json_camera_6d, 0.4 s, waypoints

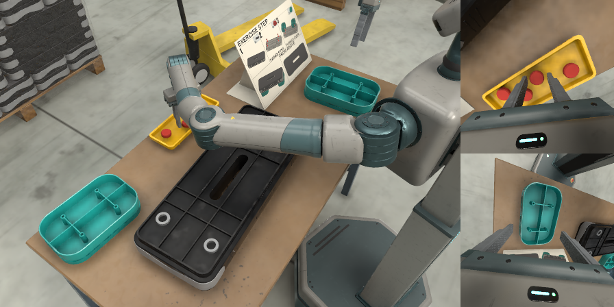R 505 -445 1502, -17 84 52, -49 38 -79, 128. L -171 -127 1483, 1 66 75, -85 40 -34, 53. Base. Camera 1064, -1 -66 -75
{"right": {"position": [0.505, -0.445, 1.502], "rotation": [0.856, 0.387, -0.343, -0.488, 0.382, -0.785], "gripper": 0.128}, "left": {"position": [-0.171, -0.127, 1.483], "rotation": [0.521, 0.640, -0.565, -0.853, 0.399, -0.335], "gripper": 0.053}, "base": [0.000, 0.000, 0.000]}

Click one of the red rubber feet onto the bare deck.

{"right": {"position": [0.505, -0.445, 1.502], "rotation": [0.856, 0.387, -0.344, -0.488, 0.382, -0.785], "gripper": 0.128}, "left": {"position": [-0.171, -0.124, 1.486], "rotation": [0.521, 0.640, -0.565, -0.854, 0.399, -0.335], "gripper": 0.053}, "base": [0.000, 0.000, 0.000]}
